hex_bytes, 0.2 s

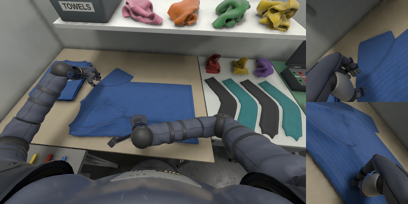R -81 579 209, 0 100 1, -29 -1 96, 0, tips 10 53 118, 18 43 122, 6 56 129, -12 47 122, -27 49 109. L -330 518 470, 0 100 6, -16 6 -99, 32, tips 15 -23 124, 21 -70 125, 4 -70 126, -12 -71 122, -27 -73 110. Base. Head 3 57. Camera 600, 0 84 54, 100 0 0

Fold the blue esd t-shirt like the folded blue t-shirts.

82779F7FE800800800FFF80380C7FE8008008008008008008008008008008008008426B482D82D8117CEA93800800800800800800800800800800800800800800800800800800800800
